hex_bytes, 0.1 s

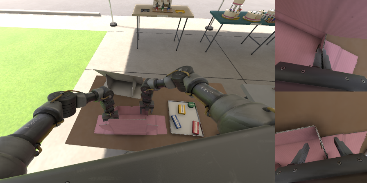R 71 790 358, 1 97 -22, 100 0 3, 76. L -188 782 244, 8 89 -45, -98 -1 -19, 2. Base. Head -10 54. Camera 1616, 0 81 59, 100 0 0

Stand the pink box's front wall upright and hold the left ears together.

7EB82987981579F84460D800800800800800800FFF800800800800800
